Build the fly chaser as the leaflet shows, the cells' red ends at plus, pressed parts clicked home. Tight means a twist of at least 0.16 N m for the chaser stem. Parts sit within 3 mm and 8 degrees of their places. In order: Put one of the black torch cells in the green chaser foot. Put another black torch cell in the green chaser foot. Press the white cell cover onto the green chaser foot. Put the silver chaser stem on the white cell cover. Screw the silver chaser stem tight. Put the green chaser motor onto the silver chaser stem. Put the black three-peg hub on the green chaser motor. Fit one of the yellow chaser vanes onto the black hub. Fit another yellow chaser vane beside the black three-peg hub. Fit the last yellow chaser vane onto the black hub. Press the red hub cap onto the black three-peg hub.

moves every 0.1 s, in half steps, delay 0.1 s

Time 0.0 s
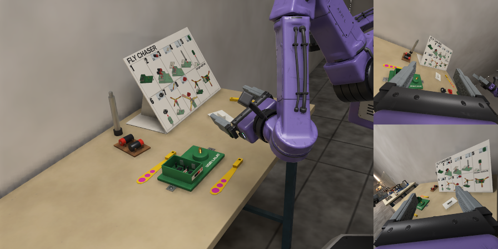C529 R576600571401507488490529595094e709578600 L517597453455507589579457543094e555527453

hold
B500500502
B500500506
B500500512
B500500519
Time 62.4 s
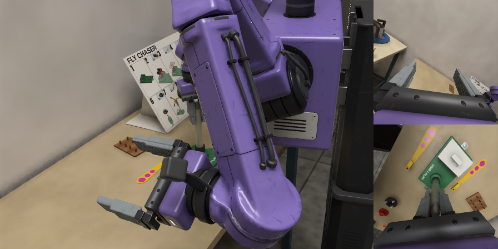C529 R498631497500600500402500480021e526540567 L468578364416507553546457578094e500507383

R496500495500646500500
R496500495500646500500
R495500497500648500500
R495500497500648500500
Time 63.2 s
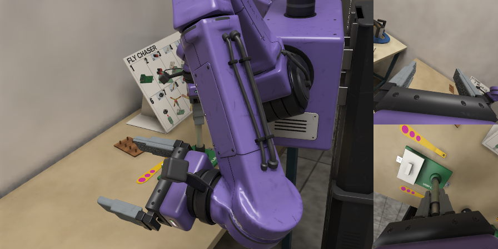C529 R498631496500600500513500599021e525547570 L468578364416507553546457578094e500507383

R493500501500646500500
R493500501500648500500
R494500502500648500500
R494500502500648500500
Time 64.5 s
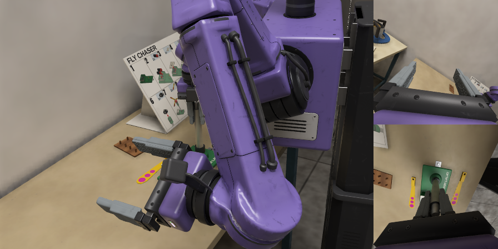C529 R498631496500600500597500477021e525555572 L468578364416507553546457578094e500507383

hold
R500500503500450500510
R498500504500400500508
R498500504500364500500
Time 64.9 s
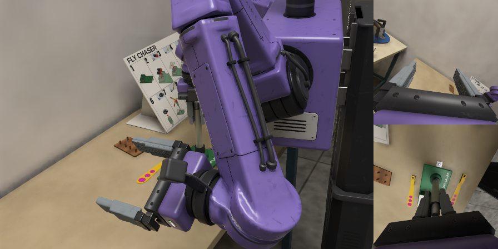C529 R498631496500600500600500492031e525554572 L468578364416507553546457578094e500507383

R498500501500356500500
R500500500500354500500
R500500500500352500500
R500498500500352500500
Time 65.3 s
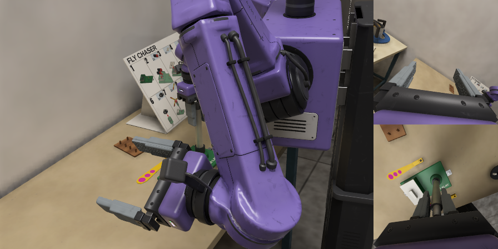C529 R497632496500600500561500579029e525549570 L468578364416507553546457578094e500507383

R500500500500354500500
R500500500500354500500
R500500500500354500500
R500498500500354500500
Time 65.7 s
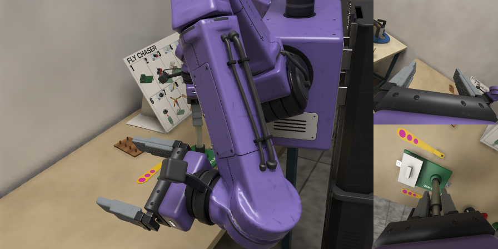C529 R497632496500600500476500597029e525545569 L468578364416507553546457578094e500507383

R500500500500354500500
R500500500500354500500
R500500500500354500500
R501500502500354500500
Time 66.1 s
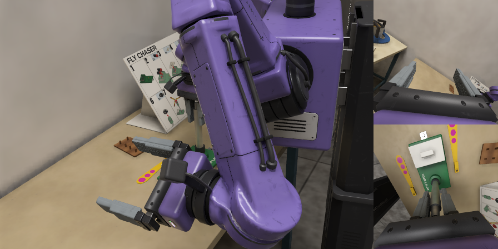C529 R497632496500600500409500542029e525542567 L468578364416507553546457578094e500507383

R500500500500354500500
R500500500502354499500
R500498500502354499500
R500498500500354500500
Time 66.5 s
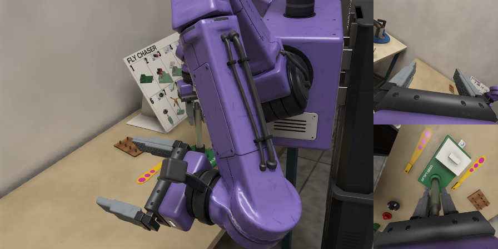C529 R497632496500600500411500455029e525539566 L468578364416507553546457578094e500507383

R500500500499354498500
R500500500500354500500
R500500500500354500500
R500500500502354499500
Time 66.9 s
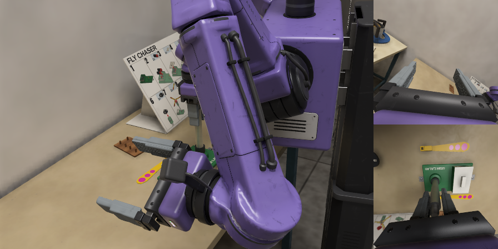C529 R497631496499600500479500402029e526537565 L468578364416507553546457578094e500507383

R501500502502370499493
R500500500500452500500
R500500500500548500493
R500500500500616500500
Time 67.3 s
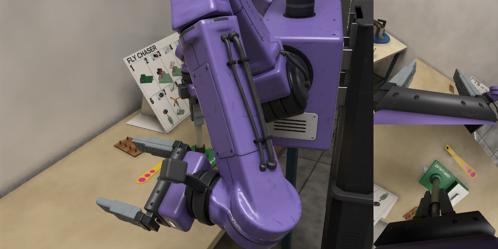C529 R497632496500600500517500402021e526537564 L468578364416507553546457578094e500507383

R500500500500640500493
R500500500500646500504
R500500500500646500500
R500500497500646500500
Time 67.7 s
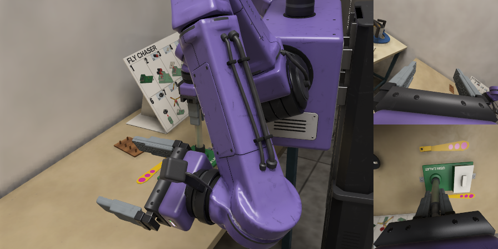C529 R498632496500600500436500423021e526539566 L468578364416507553546457578094e500507383

R500500497500646500500
R499500496500646500500
R497500497500646500500
R497500497500646500500
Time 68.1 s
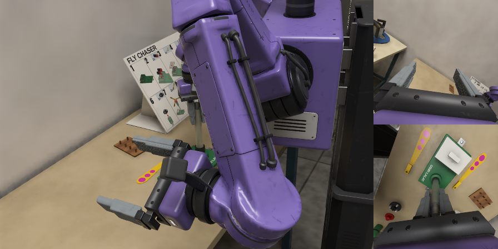C529 R498632496500600500400500502021e526541567 L468578364416507553546457578094e500507383

R497500497500646500500
R496500495500646500500
R495500497500646500500
R495500497500648500500
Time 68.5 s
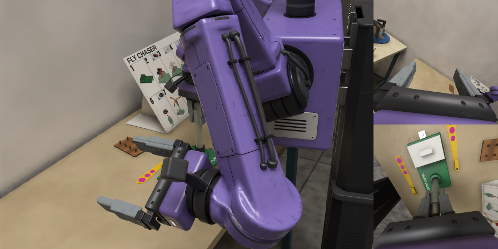C529 R498632496500600500430500572021e526543568 L468578364416507553546457578094e500507383

R495500497500648500500
R493500498500648500500
R494500500500646500500
R494500500500646500500
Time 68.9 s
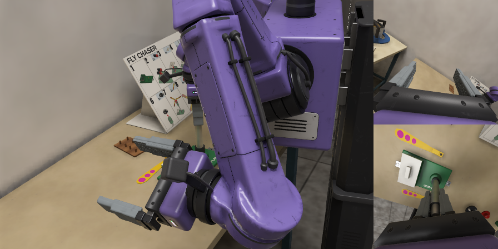C529 R498632496500600500524500597021e525548570 L468578364416507553546457578094e500507383

R494500500500646500500
R494500500500646500500
R496500501500646500500
R496500501500648500500
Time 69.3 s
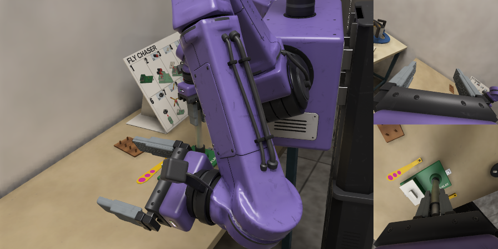C529 R498632496500600500585500552021e525551571 L468578364416507553546457578094e500507383

R496500501500640500500
R497500503500598500500
hold
hold
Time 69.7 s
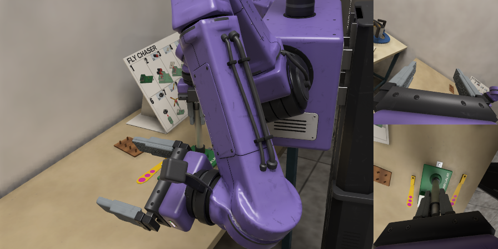C529 R498632496500600500598500479021e525555572 L468578364416507553546457578094e500507383

hold
hold
R497500503500450500510
R497500503500400500508
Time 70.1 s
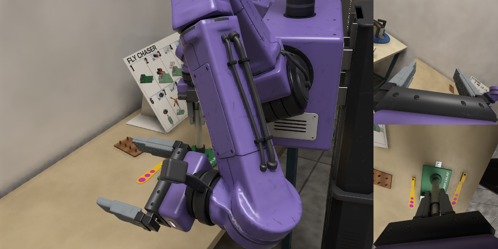C529 R498632496500600500598500479021e525555572 L468578364416507553546457578094e500507383

R498500501500364500500
R500500500500356500500
R502500499500354500500
R500498500500354500500
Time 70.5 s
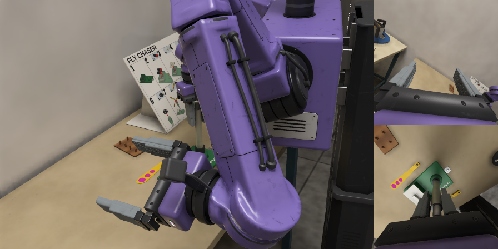C529 R497632496500600500577500564029e525550571 L468578364416507553546457578094e500507383

R500498500500354500500
R500500500500354500500
R500500500500354500500
R501500502500354500500
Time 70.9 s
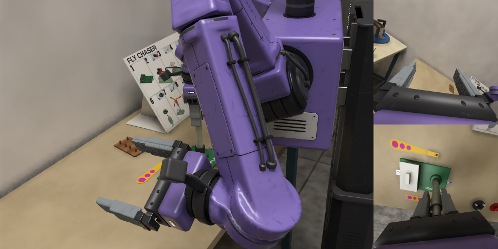C529 R497632496500600500510500600029e525547569 L468578364416507553546457578094e500507383

R500498500500354500500
R500500500500354500500
R500500500500354500500
R500500500500354500500
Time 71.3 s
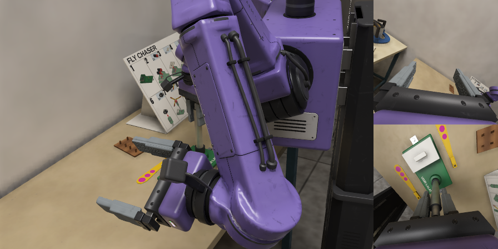C529 R497632496500600500421500561029e525543567 L468578364416507553546457578094e500507383

R501500502500354500500
R500498500500352500500
R500500500502352499500
R500500500502354499500
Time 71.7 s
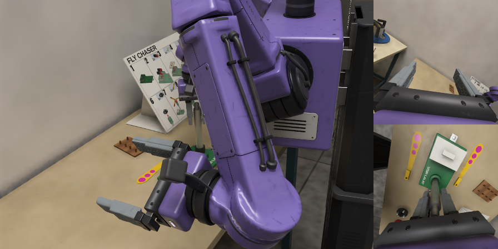C529 R498632496500600500401500487029e525541567 L468578364416507553546457578094e500507383

R500500500500354500500
R500500500499354498500
R500500500499354498500
R500500500500354500500
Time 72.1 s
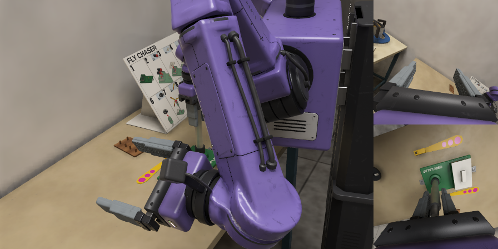C529 R497632496500600500458500409029e526538565 L468578364416507553546457578094e500507383

R500500500500354500500
R501500502500370500493
R500498500500452500500
R500498500500548500493
